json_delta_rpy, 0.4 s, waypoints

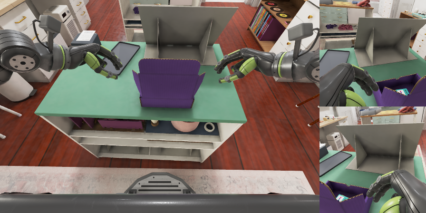R 429 -197 925, 5 68 -74, 100 -3 3, 31, tips 15 24 124, 24 70 125, 6 70 125, -10 40 66, -21 39 60. L 444 143 927, -3 -67 -74, -100 6 -2, 32, tips 15 -24 124, 23 -70 125, 6 -70 125, -10 -40 66, -21 -39 59. Base. Head 0 55. Camera 92 0 1226, 57 0 -82, 0 -100 0

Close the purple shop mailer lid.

{"right": {"position": {"x": 5.0, "y": 30.0, "z": -25.0}, "rotation": {"roll": 7.0, "pitch": 0.4, "yaw": -0.3}, "thumb": {"thumb_x": 0.1, "thumb_y": -0.5, "thumb_z": 0.0}, "index": {"index_x": 0.0, "index_y": 0.1, "index_z": 0.0}, "middle": {"middle_x": 0.0, "middle_y": 0.1, "middle_z": 0.0}, "ring": {"ring_x": -0.1, "ring_y": 0.1, "ring_z": -0.2}, "little": {"little_x": 0.3, "little_y": 0.1, "little_z": 0.1}}, "left": {"position": {"x": 0.0, "y": -30.0, "z": -25.0}, "rotation": {"roll": -7.4, "pitch": 0.7, "yaw": 0.5}, "grip": 0.32, "thumb": {"thumb_x": 0.1, "thumb_y": 0.0, "thumb_z": 0.0}, "index": {"index_x": 0.0, "index_y": -0.1, "index_z": 0.0}, "middle": {"middle_x": 0.0, "middle_y": -0.1, "middle_z": 0.0}, "ring": {"ring_x": -0.1, "ring_y": -0.2, "ring_z": -0.7}, "little": {"little_x": 0.2, "little_y": 0.0, "little_z": 0.1}}, "base": {"forward": 0.0, "left": -0.2, "turn_left": 0.1}, "head": {"pan": 0.2, "tilt": 0.0}}
